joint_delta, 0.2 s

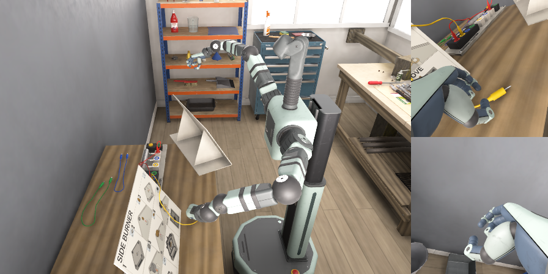R joints 157 43 -52 52 -53 -35 12, 491 -622 1181, 33 25 -91, 90 -37 22, 11, tips 15 23 91, 15 56 92, 5 37 62, -9 33 55. L joints 118 70 37 97 23 -29 -78, 466 303 880, -21 -35 -91, -84 54 -1, 10, tips 14 -23 90, 15 -56 92, 5 -36 62, -9 -34 56. Torso joints 721. Base. Camera 460 1159 1839, -2 -83 -55, -100 3 -1

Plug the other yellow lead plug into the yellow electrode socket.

R499500501499501500500499t500500500i500500500m500500500r500500500 L480502498512479522504501t500500500i500500500m500500499r500500499 B500500500
